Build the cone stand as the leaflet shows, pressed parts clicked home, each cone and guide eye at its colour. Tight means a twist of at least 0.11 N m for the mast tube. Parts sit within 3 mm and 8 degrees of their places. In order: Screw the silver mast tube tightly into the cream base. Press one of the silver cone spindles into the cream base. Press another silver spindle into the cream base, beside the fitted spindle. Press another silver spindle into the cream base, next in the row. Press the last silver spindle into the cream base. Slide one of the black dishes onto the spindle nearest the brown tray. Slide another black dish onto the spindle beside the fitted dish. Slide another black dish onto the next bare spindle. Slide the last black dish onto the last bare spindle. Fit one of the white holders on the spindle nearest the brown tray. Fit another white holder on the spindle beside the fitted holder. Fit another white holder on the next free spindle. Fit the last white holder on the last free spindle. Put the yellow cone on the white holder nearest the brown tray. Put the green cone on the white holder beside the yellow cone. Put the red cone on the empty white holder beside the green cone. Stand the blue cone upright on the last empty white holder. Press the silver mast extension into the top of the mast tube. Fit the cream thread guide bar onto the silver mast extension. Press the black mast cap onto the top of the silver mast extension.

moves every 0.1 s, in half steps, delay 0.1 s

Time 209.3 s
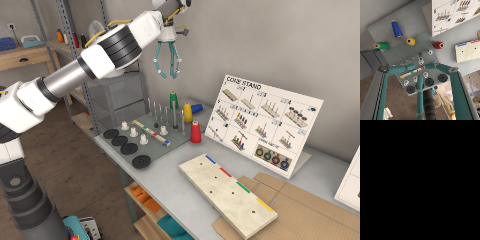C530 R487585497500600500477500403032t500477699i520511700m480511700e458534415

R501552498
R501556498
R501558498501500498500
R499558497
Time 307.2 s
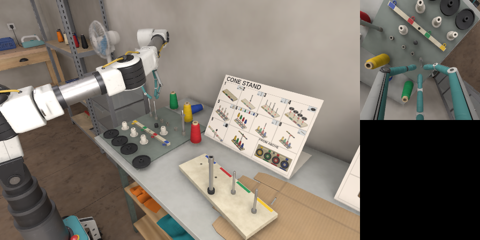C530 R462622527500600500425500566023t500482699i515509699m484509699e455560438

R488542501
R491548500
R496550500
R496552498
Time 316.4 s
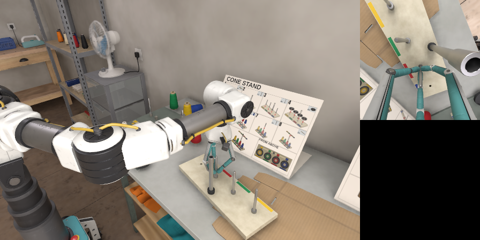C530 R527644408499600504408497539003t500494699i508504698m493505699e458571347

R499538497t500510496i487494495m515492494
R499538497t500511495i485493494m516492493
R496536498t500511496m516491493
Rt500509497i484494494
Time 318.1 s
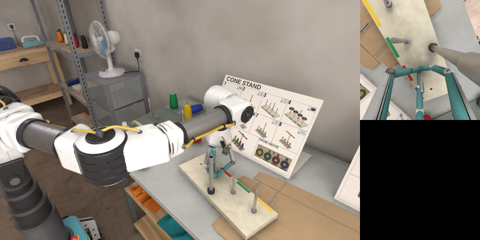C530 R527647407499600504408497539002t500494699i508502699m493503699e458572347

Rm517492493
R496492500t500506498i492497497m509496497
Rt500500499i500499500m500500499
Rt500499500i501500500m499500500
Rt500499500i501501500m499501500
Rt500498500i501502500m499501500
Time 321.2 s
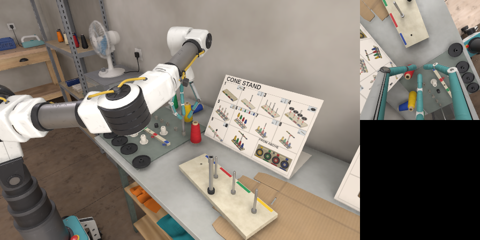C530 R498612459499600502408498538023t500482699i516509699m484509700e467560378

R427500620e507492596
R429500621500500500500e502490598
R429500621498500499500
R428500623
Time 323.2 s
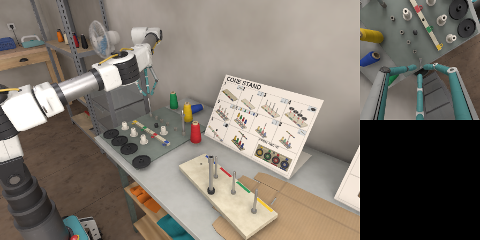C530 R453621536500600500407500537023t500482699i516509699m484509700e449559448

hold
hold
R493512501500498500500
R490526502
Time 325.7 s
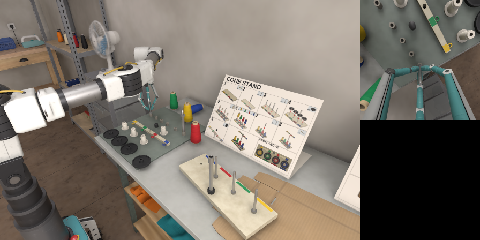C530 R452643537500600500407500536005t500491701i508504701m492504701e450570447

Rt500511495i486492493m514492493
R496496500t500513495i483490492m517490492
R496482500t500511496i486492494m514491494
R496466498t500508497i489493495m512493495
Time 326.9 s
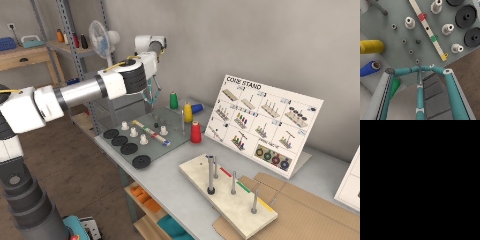C530 R461628522500600501407500536003t500492699i507504699m493504700e459563432

R561482383
R562482381
R561482383e529494390
R563482384e522492398
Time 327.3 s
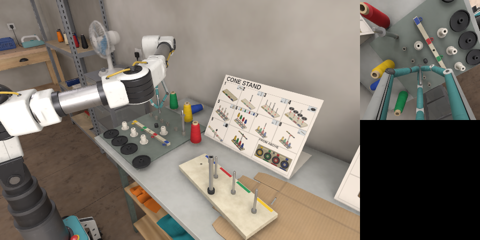C530 R471626504500600501407500536003t500492699i507504699m493504700e464563418

R563484384
R563486382497498501500
R562488381
R562490381
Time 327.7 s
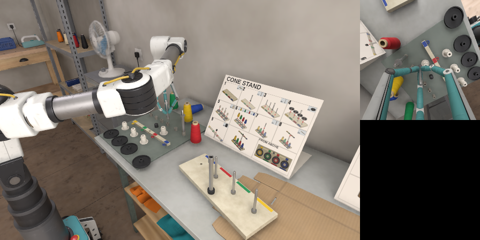C530 R482624484500600500407500536003t500492699i507504699m493504700e468562399

R561496383498500499500
R563500384
R563504384
R563506382498500499500
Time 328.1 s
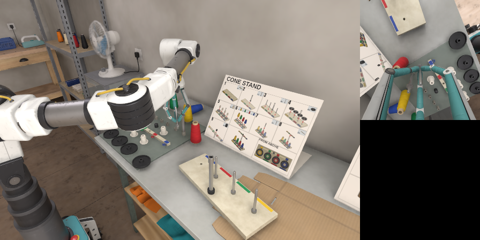C530 R495624461500600500407500536003t500492699i507504699m493504700e467564377

R562506381e482506414
R561506383
R559506386498500499500
R556510392
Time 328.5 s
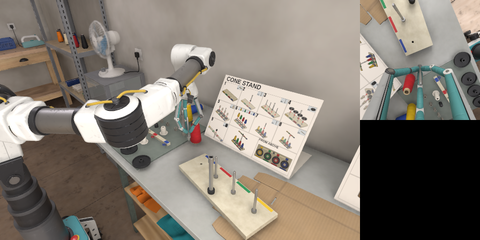C530 R505625443500600500406500535003t500492699i507504699m493504700e465564366

R549518408
R536526429
R521538457
R510546480
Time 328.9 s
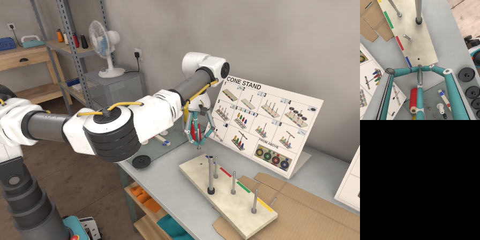C530 R513629428500600499406500535003t500492699i507504699m493504700e462566357

R501542494
R498532499
R497520501
R496514500
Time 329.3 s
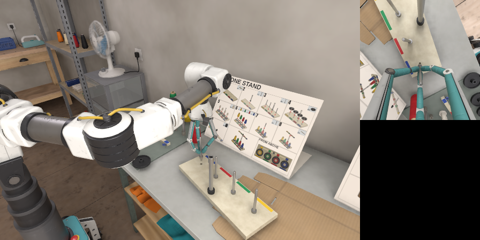C530 R514636427500600499406500535003t500492699i507504699m493504700e462568355

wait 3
R497496501
hold
Ri488493495m512492494
R498496504
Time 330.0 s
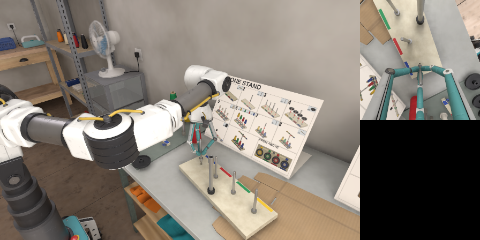C530 R514638427500600499406501535003t500492699i507504699m493504700e462569355

hold
hold
hold
hold
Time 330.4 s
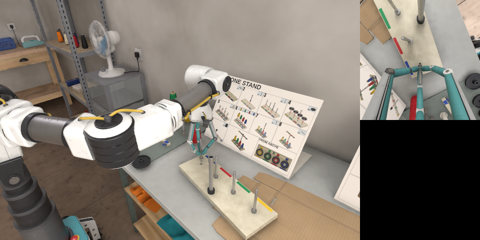C530 R514638427500600499406501535003t500492699i507504699m493504699e462569355

R497498501502500501500
R497500501501500503500
R497502501
R497504501
R497506501
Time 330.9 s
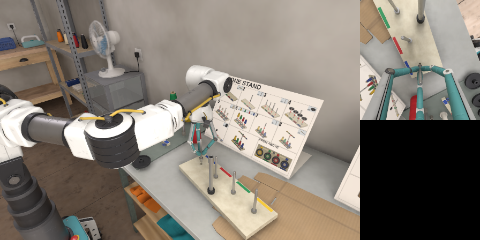C530 R514639427499600499406499535003t500492699i507504699m493504699e462569356

R498506499
hold
hold
hold
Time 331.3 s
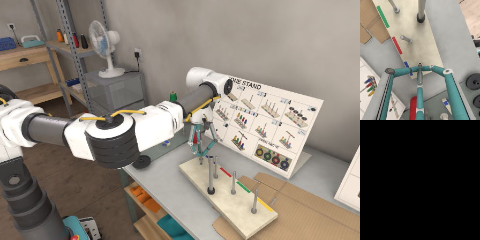C530 R515640427499600499406499535003t500492699i507504699m493504699e462570356

R496496500
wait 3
R496496498
R495496497
hold
hold
R496498500
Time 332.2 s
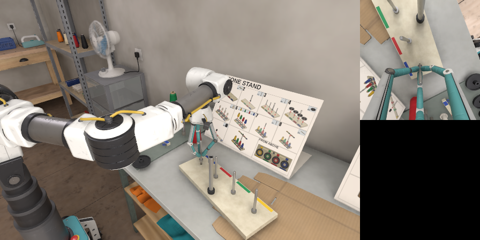C530 R514640427499600499406499535003t500492699i507504699m493504699e462570355

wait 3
R497502501
R497506501
R498508499
R498508499
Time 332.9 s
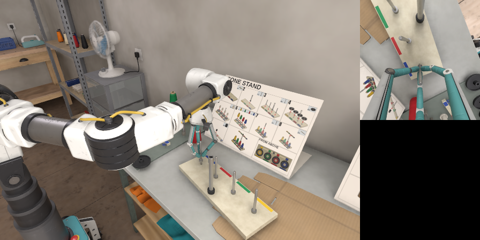C530 R514641427499600499406499535003t500492699i507504699m493504699e462570355

hold
R497500501
hold
hold
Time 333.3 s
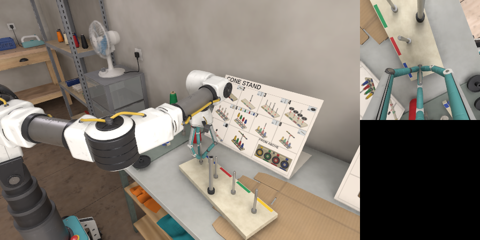C530 R514642427499600499406499535003t500492699i507504699m493504699e462570355

R497506501
R497516501
R498522499
R496524498
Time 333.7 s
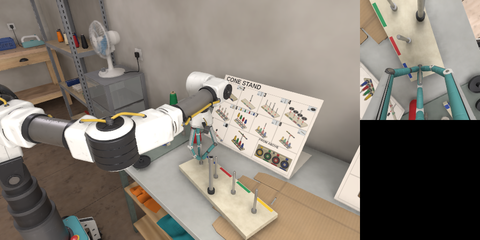C530 R514644427499600499406499535003t500492699i507504699m494504699e462571355

R496532498t500509497i487491494m512492495
R496538498t500511497i486490494m514492495
R499540497t500512496i485489493m515492494
R497538496
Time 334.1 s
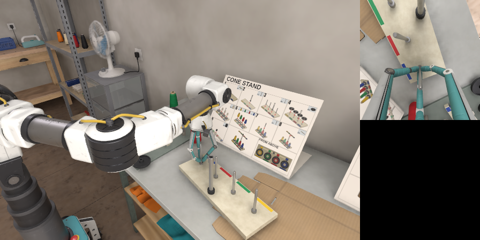C530 R514647427499600500406499535002t500491699i507504699m494502699e462572355

hold
R497526496t500514495i484491494m515492494
hold
hold
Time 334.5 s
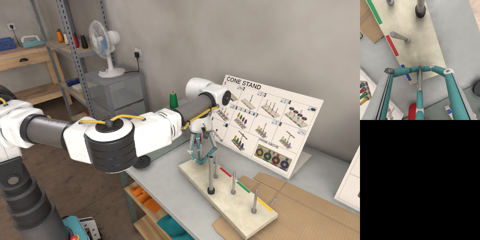C530 R514648427500600500407500535002t500492699i507504698m495502698e462573355

R499516497
R497506496
R497496496
R497488496e498490495
R497488496
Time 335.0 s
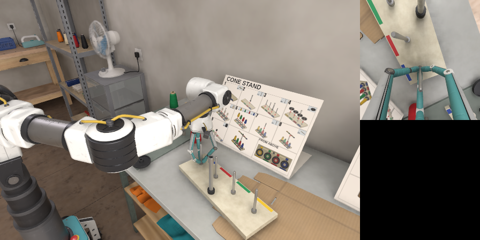C530 R514648427499600500406499535002t500492699i506505699m494503698e462573356

R496488498i485488493
hold
hold
Rt500512496m517490493
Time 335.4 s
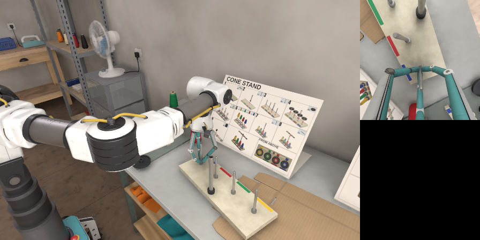C530 R515647427499600499406499535002t500492699i506505699m494504699e462571355

hold
R496492498t500506498i492494497m508495497
Rt500500499i500501500m500500499
Rt500499500i501501500m499501500
Rt500499500i501501500m499501500
Rt500498500i502501500m499501500
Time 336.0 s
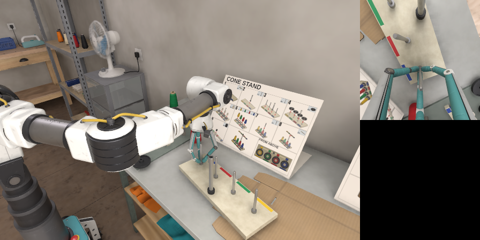C530 R514647427499600499406499535006t500491699i508507700m492505700e462571355

Rt500497500i503501500m499501499
Rt500492500i508503500m493504499
Rt500488500i511505500m489507500
Rt500490500
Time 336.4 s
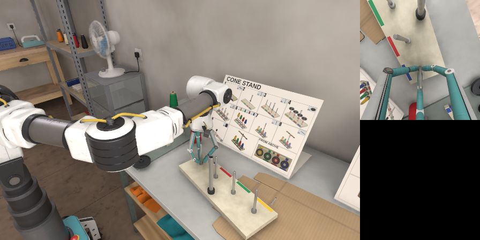C530 R514647427499600499406499535013t500486699i511508700m489506699e462571355

Ri505502500
hold
Rm499500500
R497488501
R497470501
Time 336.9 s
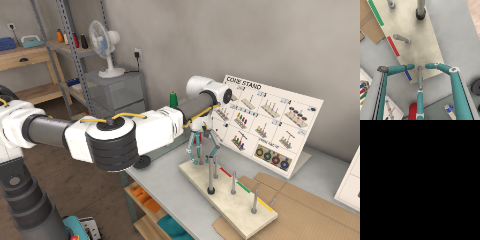C530 R514647427499600499406499535034t500476699i520512700m480512700e462571355

R497442501
R496414500
R496392500
R496384500
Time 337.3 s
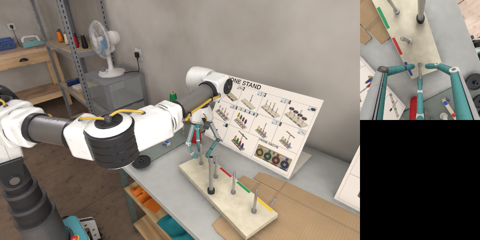C530 R514637427499600500406499535034t500476699i520512700m479512700e462569355

R488396503
R469422505
R442458510
R416494513500498500500
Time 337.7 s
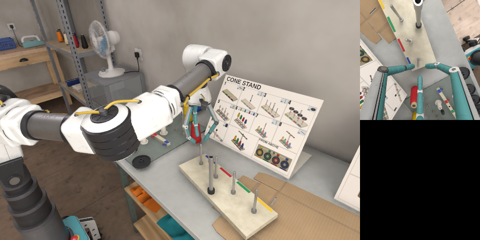C530 R510620427499600500406499535034t500476699i520512700m479512700e461564355

R397520517
R380536520
R370542522500498500500e486510469
R364542524
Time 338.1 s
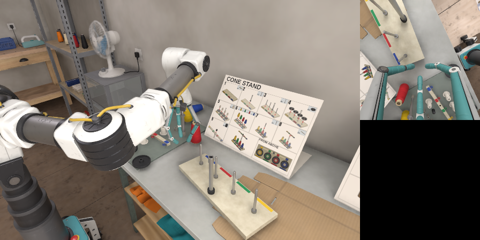C530 R494624430500600500406500535034t500476699i520512700m479512700e460566351

R364542524
R364542524501498503500
R370542522
R380540520502498501500
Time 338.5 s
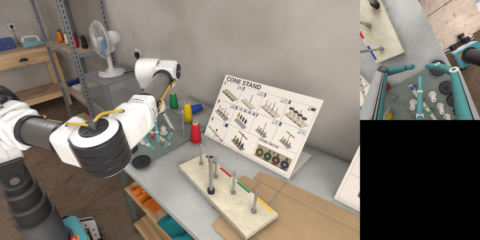C530 R469633435500600500406500533034t500476699i520512700m479512700e458568347

R401542517
R430548511
R457548506
R479540503
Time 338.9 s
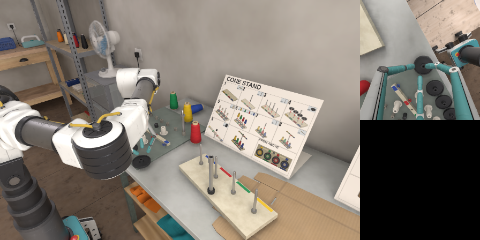C530 R456640437501600500406501533034t500476699i520512700m479512700e459569348

R491528500
R496518500
R497510501
hold
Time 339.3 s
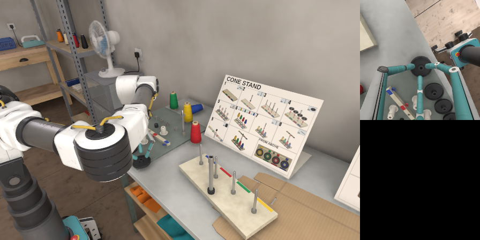C530 R455645437500600500406500533034t500476699i520512700m479512700e459571348

hold
R498498499
hold
hold
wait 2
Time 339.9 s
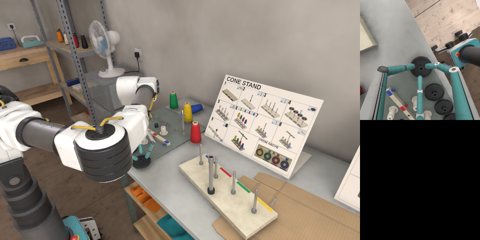C530 R455646437500600500406500533034t500476699i520512700m479512700e459572348

R492510503
R488522506
R488532506
R491532505e500504504
R495522502
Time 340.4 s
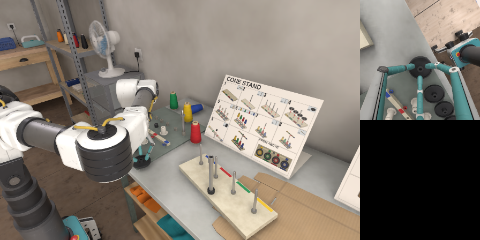C530 R454650437500600500406500533034t500476699i520512700m479512700e459573349

hold
R497502501
hold
hold
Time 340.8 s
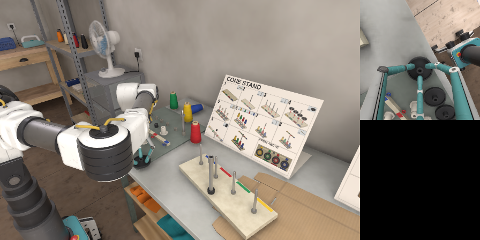C530 R453652438500600500406500533034t500476699i520512700m479512700e459572349

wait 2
Rt500503500i497498500m503498500
Rt500508500i492495500m508495500
Rt500502499i497498499m503498499
Rt500506498i492495497m508495497
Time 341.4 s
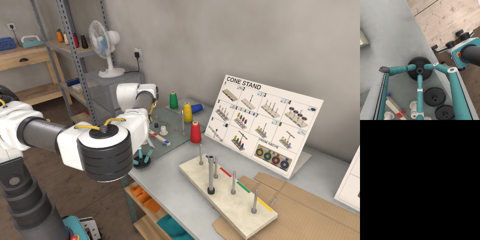C530 R453652438500600500406500533022t500482699i515508700m485509700e459572349

Rt500504500i497498500m504498500
Rt500502501m502499501
Rt500498500i500501500
Rt500503498i494497497m505497497
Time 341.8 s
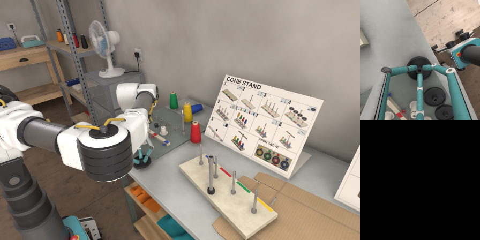C530 R453652438500600500406500533017t500484699i513507700m487507700e459572349

Rt500507497i490494495m510494495
Rt500508497i489494496m511494495
R497494501t500509497i489494496m510494496
R497482501t500509498
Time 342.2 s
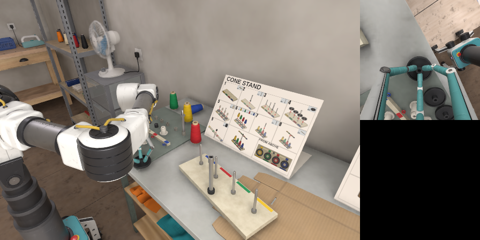C530 R453652438500600500406500533014t500484698i510506698m489506698e459572349

R498466499t500508498
R508450493
R521440484
R542436467
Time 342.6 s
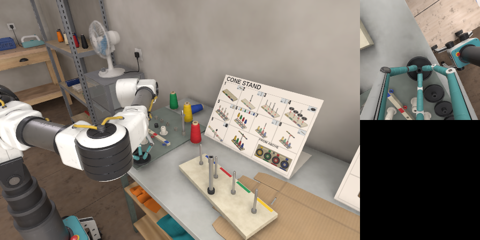C530 R454647437500600500406500533014t500485698i510507698m489507698e459571349

R562434454
R577432442
R586430437498500499500
R589428434
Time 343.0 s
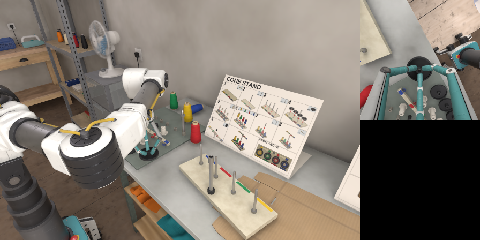C530 R465636429500600501406500533014t500485698i510507698m489506698e455569342

R592428433
R590428432i491493497
R590428432
R590426432
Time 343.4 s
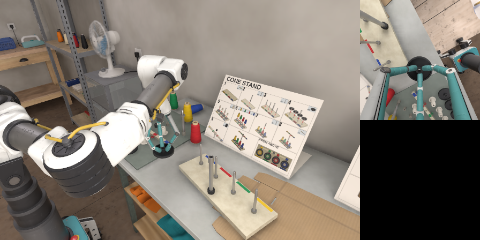C530 R482624417500600500406500533014t500485698i511506698m489506698e452568336

R590428432
R592430433e502484501
R593434431i490493496m509493497e505484507
R596444429e511484514
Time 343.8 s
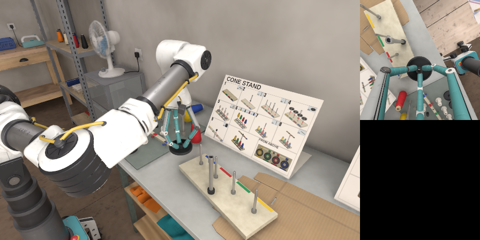C530 R500611404500600500406499533014t500485698i511506698m489506698e451565335

R600458426e513488519
R603474425e516488523
R604486421e518488527
R604500421e520488532
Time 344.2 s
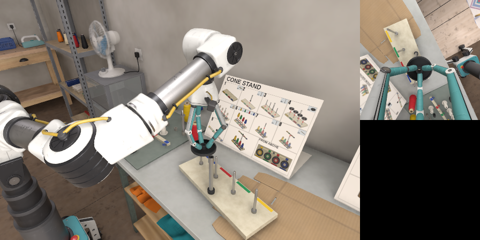C530 R516606393499600500406499533014t500485698i510506698m489506698e452564338

R604510421497500496500e523488540
R603522423e526488548
R600534426e529488556
R592540433
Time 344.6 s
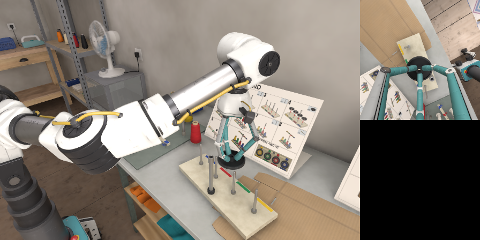C530 R535608380499600500406499533014t500485698i510506698m489506698e456562344

R579546442
R556548458
R533550474
R513540486
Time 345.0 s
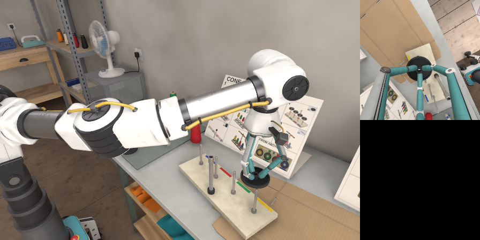C530 R549617370499600500406499533014t500485698i510506698m489506698e461561355

R502530496
R497520501
R495512502
R495506502
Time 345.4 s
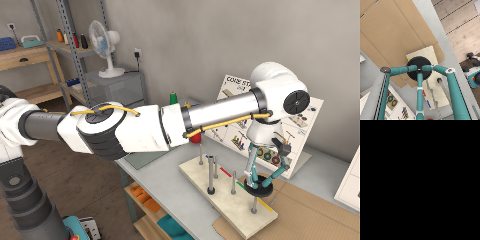C530 R550622369500600499406500533014t500485698i510506698m489506698e461562354

hold
hold
hold
R494500499498500499500
R491502500
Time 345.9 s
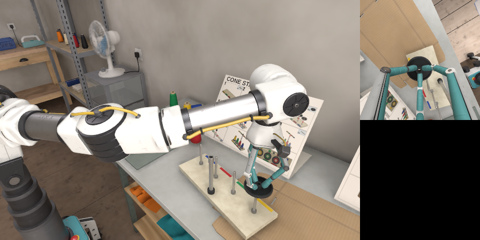C530 R550623369500600499406501533014t500485698i510506698m489506698e461563354

R491506500t500509498i489493496m508493497
R492508498
R494510499
R496510500
